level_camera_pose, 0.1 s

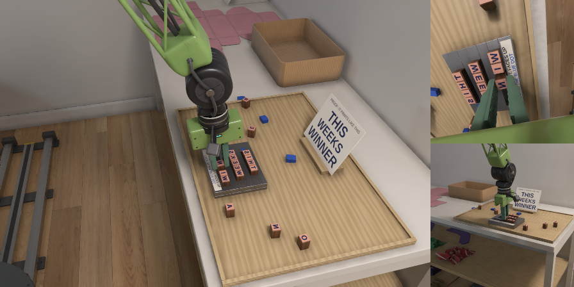R 8 610 628, 10 99 2, -97 10 -23, 17. Camera 651, 0 65 76, 100 1 0
R502652407510599502403510477017

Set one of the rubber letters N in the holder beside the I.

R502653407507600502403508477011
